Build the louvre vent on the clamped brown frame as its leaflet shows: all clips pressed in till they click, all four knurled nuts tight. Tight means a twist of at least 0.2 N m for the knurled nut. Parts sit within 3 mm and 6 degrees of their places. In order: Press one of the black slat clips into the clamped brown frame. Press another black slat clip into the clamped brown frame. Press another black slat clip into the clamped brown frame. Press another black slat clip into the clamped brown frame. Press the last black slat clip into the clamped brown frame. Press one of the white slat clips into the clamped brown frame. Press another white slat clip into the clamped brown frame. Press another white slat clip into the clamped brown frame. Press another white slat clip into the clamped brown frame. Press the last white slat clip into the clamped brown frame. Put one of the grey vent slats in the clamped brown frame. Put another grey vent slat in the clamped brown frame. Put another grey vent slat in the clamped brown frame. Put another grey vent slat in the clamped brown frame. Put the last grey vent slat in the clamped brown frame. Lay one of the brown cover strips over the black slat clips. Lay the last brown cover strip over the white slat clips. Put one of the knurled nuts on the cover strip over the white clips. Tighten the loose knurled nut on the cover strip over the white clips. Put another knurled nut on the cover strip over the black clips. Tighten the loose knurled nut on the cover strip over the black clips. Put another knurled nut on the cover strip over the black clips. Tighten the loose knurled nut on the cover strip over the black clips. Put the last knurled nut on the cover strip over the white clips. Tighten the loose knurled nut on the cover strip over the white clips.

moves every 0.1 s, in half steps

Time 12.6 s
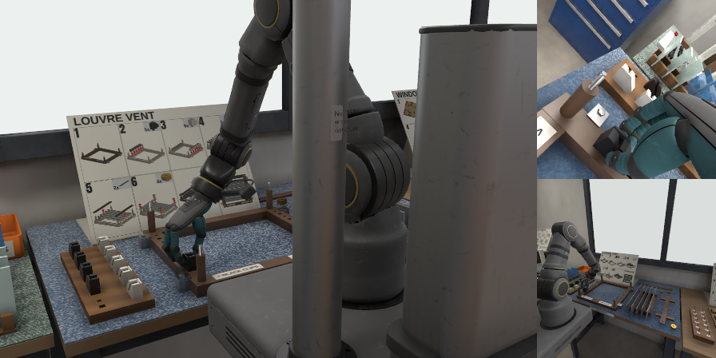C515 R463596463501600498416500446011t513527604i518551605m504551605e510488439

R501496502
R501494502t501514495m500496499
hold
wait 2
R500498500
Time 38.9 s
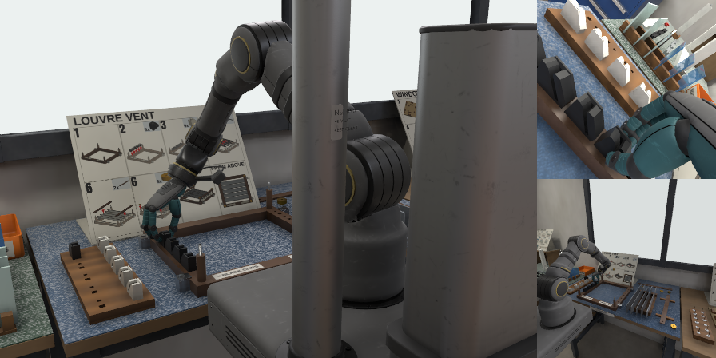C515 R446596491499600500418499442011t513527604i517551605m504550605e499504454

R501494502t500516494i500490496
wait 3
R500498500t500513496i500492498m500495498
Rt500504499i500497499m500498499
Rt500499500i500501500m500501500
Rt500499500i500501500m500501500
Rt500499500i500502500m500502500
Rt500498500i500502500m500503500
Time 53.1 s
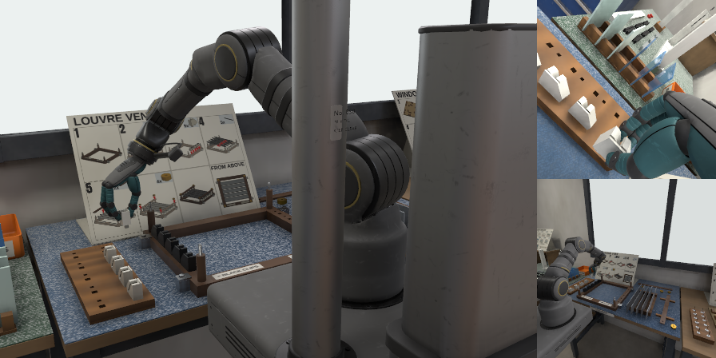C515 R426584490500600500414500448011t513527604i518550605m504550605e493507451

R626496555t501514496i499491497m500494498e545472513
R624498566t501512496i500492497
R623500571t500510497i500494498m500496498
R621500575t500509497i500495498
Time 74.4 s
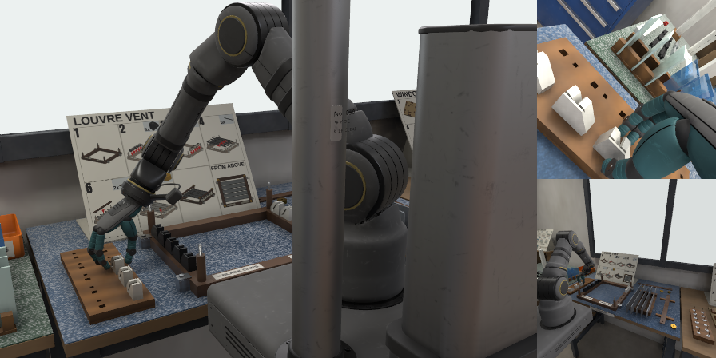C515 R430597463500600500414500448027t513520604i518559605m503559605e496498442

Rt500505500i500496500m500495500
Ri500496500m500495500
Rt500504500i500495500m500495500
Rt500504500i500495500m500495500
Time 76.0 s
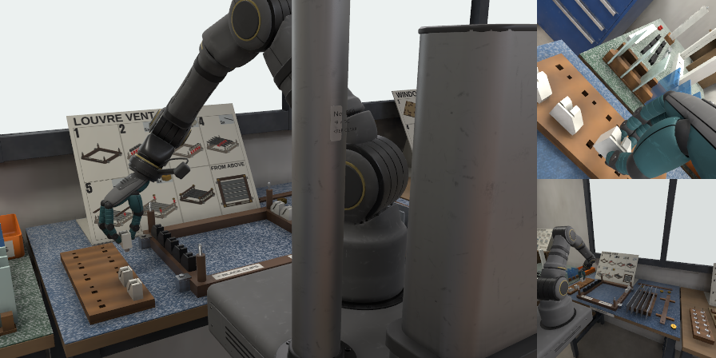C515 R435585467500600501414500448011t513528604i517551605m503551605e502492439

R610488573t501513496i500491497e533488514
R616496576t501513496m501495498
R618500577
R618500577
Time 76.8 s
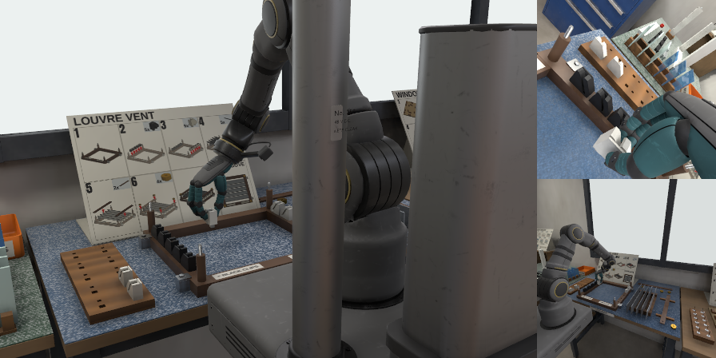C515 R472583491500600500414500448011t513527604i518551605m504551605e512491447

R618500577
R618500577e519526545
R618500577
R616500576
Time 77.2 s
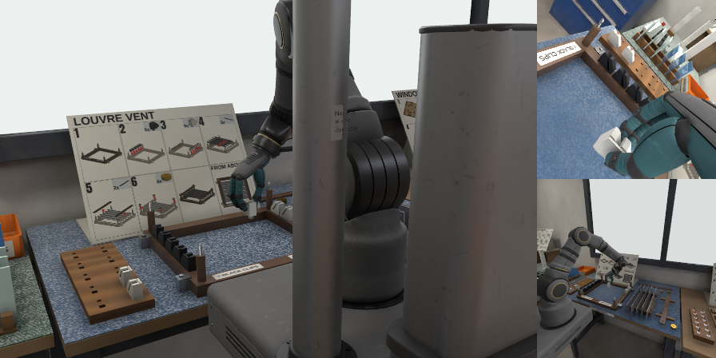C515 R492583504500600500414500448011t513527604i518550605m504551605e516495454

R615500574
R613502574
R599514564
R578528551
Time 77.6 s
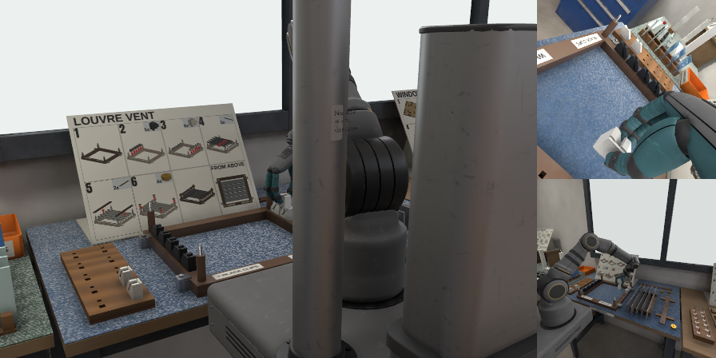C515 R510584516500600500414500448011t513527604i518550605m504551605e522502463

R550536531
R525536515
R508526504
hold
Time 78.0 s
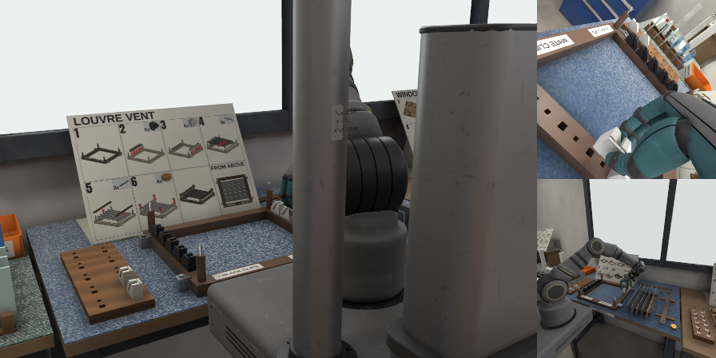C515 R516590520500600500414500448011t513527604i518550605m504551605e524507468

hold
hold
hold
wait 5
R499506498
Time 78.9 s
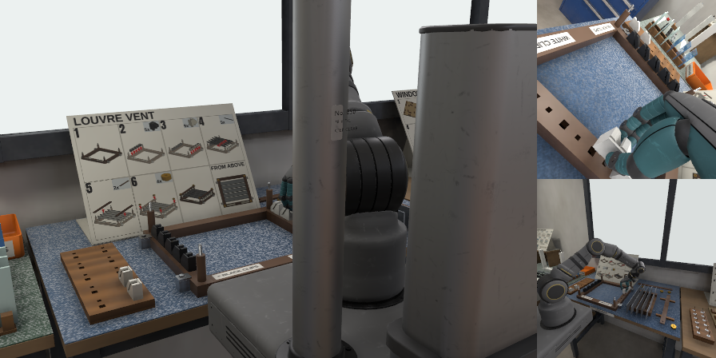C515 R516590520500600500414500448011t513527604i518550605m504551605e524508468

R499512498500498500500
R499518498500496500500
R499522498
R500522500
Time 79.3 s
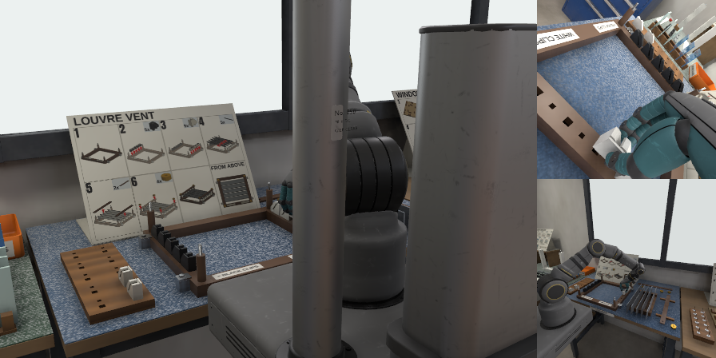C515 R516593520500600500415500447011t513527604i518550605m504551605e524509469

R500524500
R500522500
R500524500
R500508500t502515495
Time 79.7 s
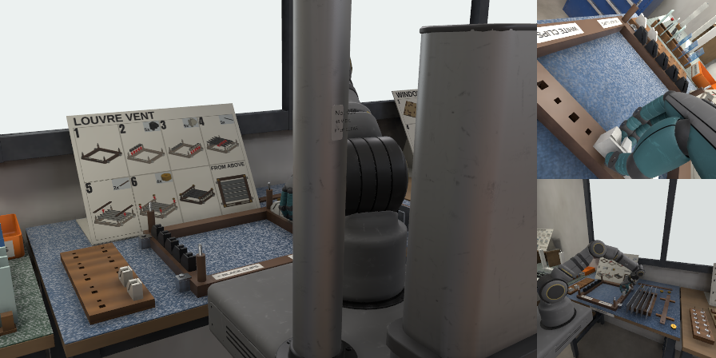C515 R516596520500600500415500447011t513527604i518550605m504550605e524510470

R500498500
R498496501e492500498
hold
hold
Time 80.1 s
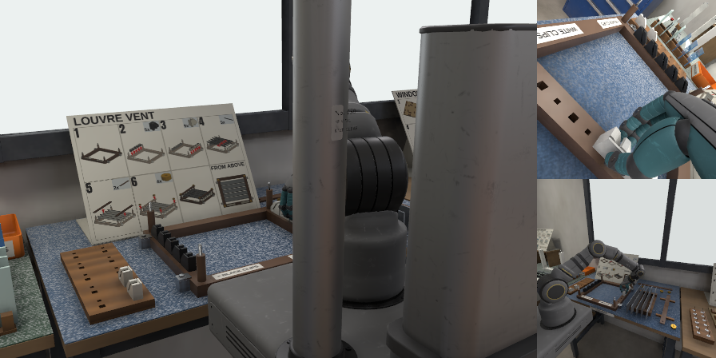C515 R516596520500600500415500447011t514527604i518550605m504550605e523510470

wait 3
R500500500t501511496i500494498m500497499
Rt500504499i500498500m500499500
Rt500499500i500501500m500501500
Rt500499500i500501500m500501500
Rt500499500i500502500m500502500
Rt500498500i500503500m500503500
Rt500495500i500506500m500507500
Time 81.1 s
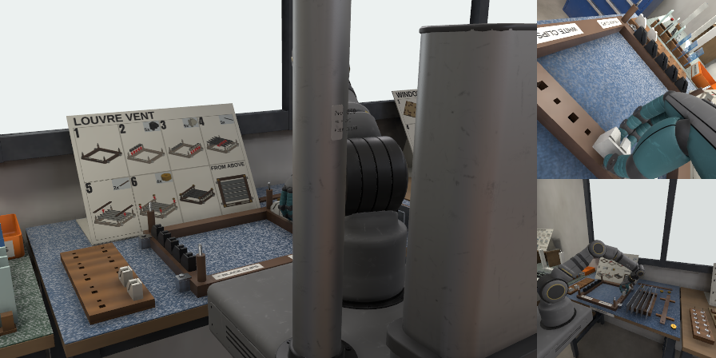C515 R516596520500600500415500447016t513524604i518553605m504553605e523510470

Rt500495500
Ri500504500
Rt499499500
R500498500
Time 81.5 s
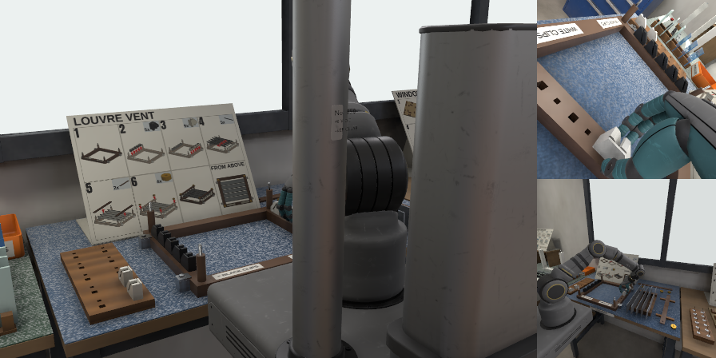C515 R516596520500600500415500447027t513519604i518558605m504559605e523510470

R500488500
R498474497
R488452489500502500500
R473438477500504500500
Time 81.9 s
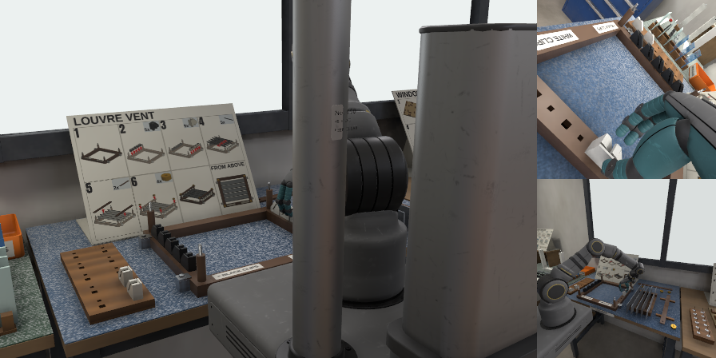C515 R515591519500600500415500447027t513519604i518558605m504559605e523508468

R447450454
R424470433
R406488419
R397496413
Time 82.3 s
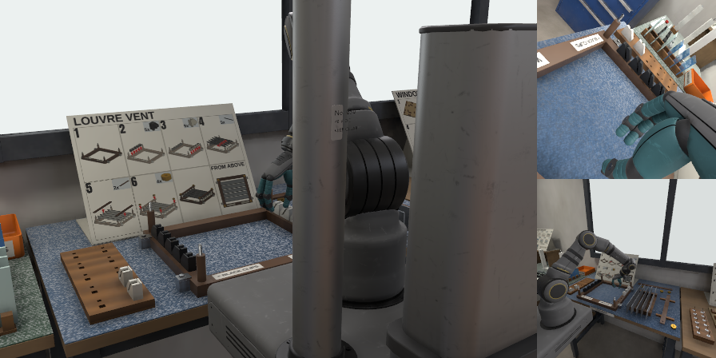C515 R503586508500600501414501449027t513519604i518558605m504559605e520499459

R396498411
R395500409e474464440
R398500410e476468444
R398500410
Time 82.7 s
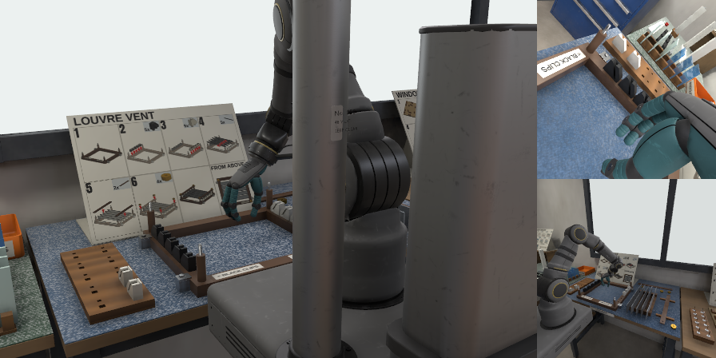C515 R486586493500600501414501448027t513519604i518559605m504559605e516492449

R398498410
R398500410
R398500410
R398500410
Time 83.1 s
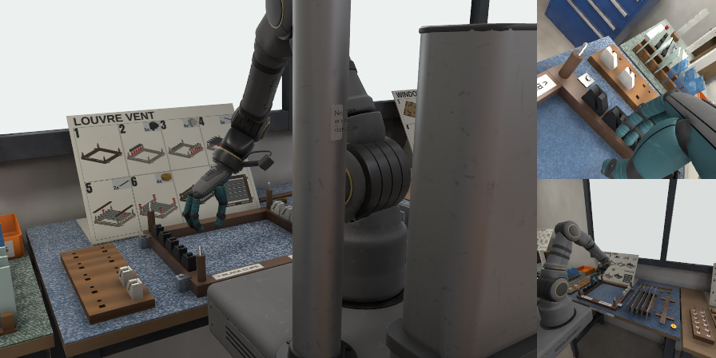C515 R469586479500600501414501448027t513519604i518559605m504559605e513488441

R396498411
R396498411
R396498411
R399500411
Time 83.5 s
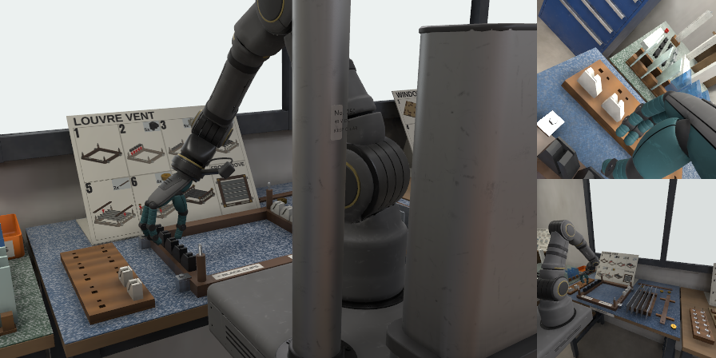C515 R451586464501600500414501448027t513519604i518559605m504559605e511487436

R405502417
R415504425
R439512445
R463518467e475510495
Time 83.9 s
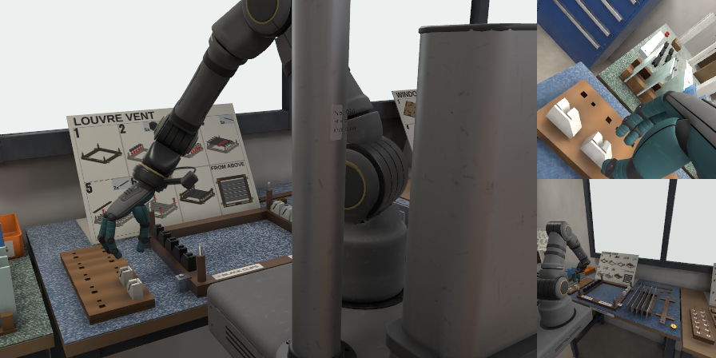C515 R438587452501600500414501448027t513519604i518559605m504559605e506488433

R484516487
hold
hold
hold
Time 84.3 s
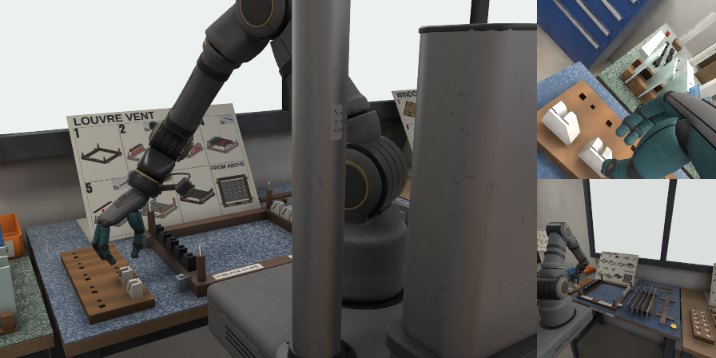C515 R437589451500600500414500448027t513519604i518559605m504559605e504489433

R501510502
R501520502
R501532502
R501536502
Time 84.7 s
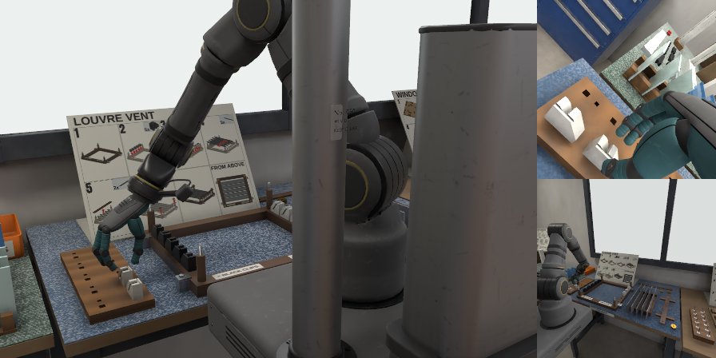C515 R437593451500600500414500448027t513519604i518559605m504559605e503490434

R499534503
R501528502
R501518502
hold
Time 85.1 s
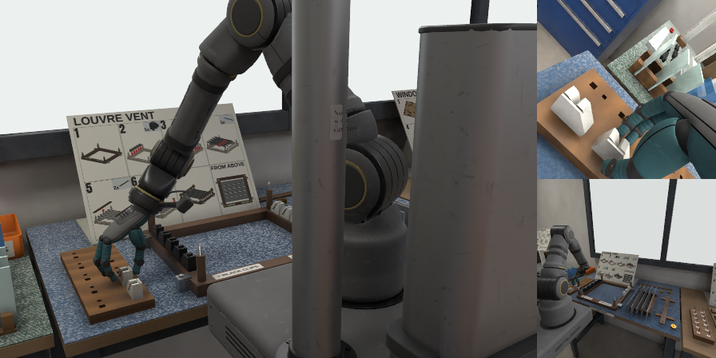C515 R437597451500600500414500448027t513519604i518559605m504559605e500492437

hold
Rt500503500i500498500m499497500
Rt500505500i500496500m499495500
Rt500505500i500496500m500495500
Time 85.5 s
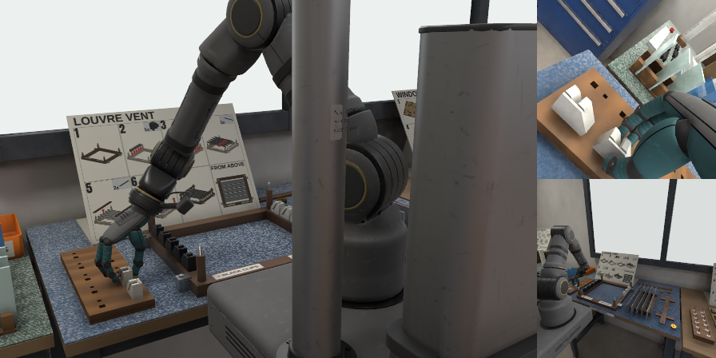C515 R437597451500600500414500448020t513523604i518556605m503555605e500492437

Rt500505500i500496500m500495500
Rt500504500i500495500m500496500
Rt500501500i500499500m500499500
Rt501511496i499493498m500496498
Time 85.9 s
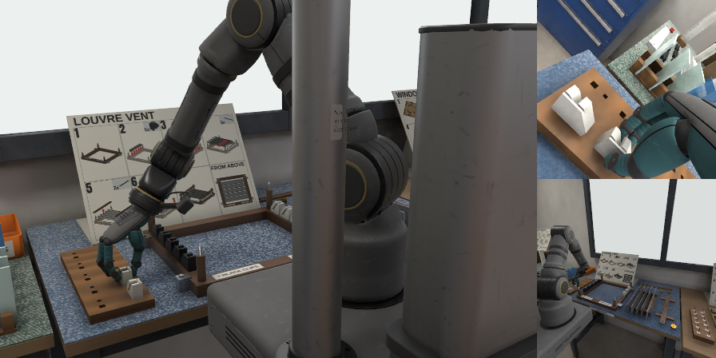C515 R437597451500600500414500448014t513525605i518552605m503552606e500492437

Rt502522491i499487495m501493496
R501498502t503524490i499485494m501491496
R501492502t502522491i499485494
R501482502
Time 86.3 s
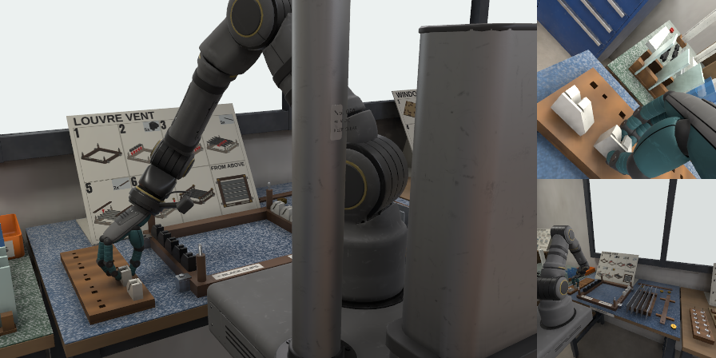C515 R437597451500600500414500448010t513528604i518551605m504551605e500492437

R500464500t502521492
R504448502t502519492i499487495
R519436514t502518493i499488495m500493497
R542432530t502517494i500489496
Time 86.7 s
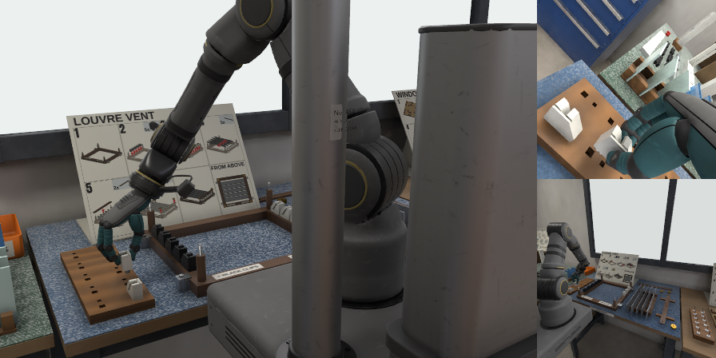C515 R438589452500600501414500448011t513528604i517551605m504551605e504489434

R571450551t501516494i500490496
R593472565t501515495m500494498
R609490576
R614496580i500491497
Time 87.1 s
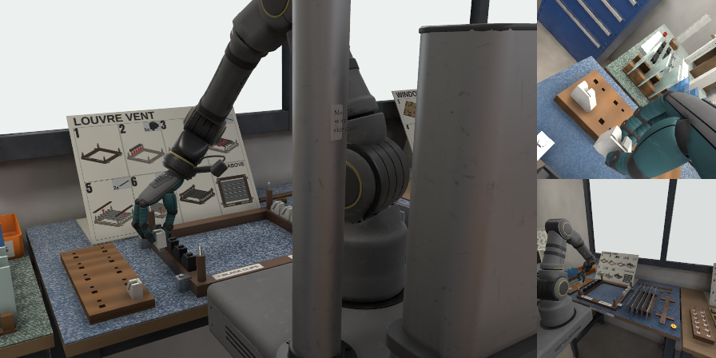C515 R453584462500600500414500449011t513527604i518551605m504551605e512486433

R615498581
R615500581
R614502580t501515495
R614500580e510510529
